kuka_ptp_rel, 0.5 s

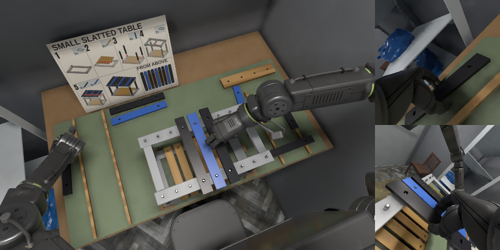R joints 95 56 -109 130 104 -35 -29, 358 -62 246, 0 14 -99, -2 99 14, 25, tips 12 20 104, 19 58 105, 5 58 105, -8 36 47, -18 35 43. L joints 72 46 -114 65 55 -68 125, 539 457 30, 0 0 -100, -10 -100 0, 40, tips 12 -13 105, 20 -66 105, 5 -65 105, -8 -34 55, -18 -33 50. Torso joints 849. Base. Camera 212 102 847, 35 -15 -92, -35 -94 2

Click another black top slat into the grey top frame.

R: PTP_REL {A1 0.21, A2 -0.25, A3 0.01, A4 -0.07, A5 -0.09, A6 -0.22, A7 0.39}
R: GRIP(29.3)
R: SET_thumb({thumb_x -1.1, thumb_y -20.7, thumb_z 5.3})
R: SET_index({index_x 1.4, index_y 13.8, index_z 3.1})
R: SET_middle({middle_x 0.0, middle_y 13.7, middle_z 4.1})
L: PTP_REL {A1 0.03, A2 0.30, A3 -0.08, A4 0.40, A5 -0.38, A6 0.61, A7 -0.64}
L: GRIP(16.9)
L: SET_thumb({thumb_x 0.0, thumb_y -5.6, thumb_z 0.1})
L: SET_index({index_x 0.0, index_y 8.9, index_z 0.1})
L: SET_middle({middle_x 0.0, middle_y 9.6, middle_z -0.2})
